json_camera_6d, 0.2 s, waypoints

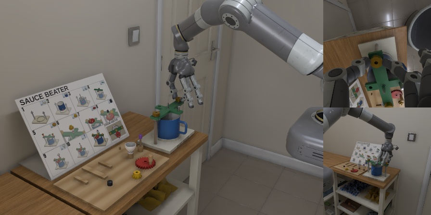R 78 -51 1443, -3 92 38, 68 29 -67, 24, tips 0 -27 176, 30 98 175, 0 21 178, -30 99 175. Camera 669, 3 -93 -38
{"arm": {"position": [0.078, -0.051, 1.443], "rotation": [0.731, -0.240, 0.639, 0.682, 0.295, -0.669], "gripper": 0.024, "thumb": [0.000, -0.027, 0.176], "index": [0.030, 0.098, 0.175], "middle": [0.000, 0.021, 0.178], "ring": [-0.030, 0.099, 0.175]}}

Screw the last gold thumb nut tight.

{"arm": {"position": [0.078, -0.051, 1.443], "rotation": [0.727, -0.242, 0.642, 0.686, 0.293, -0.666], "gripper": 0.038, "thumb": [0.000, -0.033, 0.176], "index": [0.030, 0.109, 0.169], "middle": [0.000, 0.029, 0.178], "ring": [-0.030, 0.109, 0.169]}}
